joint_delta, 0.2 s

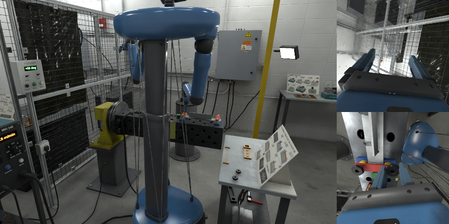R joints -41 9 95 0 -104 -79, 389 50 254, 0 -1 -100, -87 -49 1, 35. L joints 60 35 135 1 -105 0, 346 677 731, 46 78 -42, -86 50 0, 94. Torso joints 830. Base. Camera -1107 -709 791, 81 50 -31, 53 -85 1

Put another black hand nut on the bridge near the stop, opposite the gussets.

R481534440502531476491 L500500502500498500500 B500500500
